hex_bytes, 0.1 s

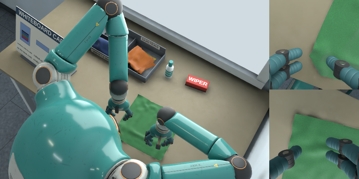R 130 1198 476, -6 100 -4, -98 -5 19, 36, tips 0 -28 146, 12 26 147, -12 25 147. L -38 1197 596, -1 100 -7, 98 0 -18, 36, tips 0 27 145, 12 -26 146, -12 -26 146. Base. Camera 1264, 2 85 53, 100 -3 0

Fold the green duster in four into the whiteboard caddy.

7DF7DE7C181B80472BB5F80080080080080080080080080082E8217BE7FF82373AB6F800800800800800800800800800800800800
